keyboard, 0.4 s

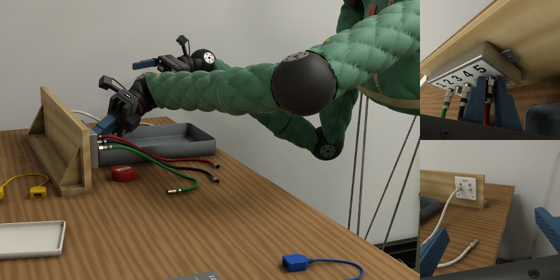R -188 317 1987, -80 7 -60, -59 -26 76, 110. L -257 371 1439, -55 36 -76, -23 80 55, 12. Camera 452, 0 25 97, 100 0 0

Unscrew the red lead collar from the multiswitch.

R> d1 r1 s1 L> d1 s1 i43 j18 x12
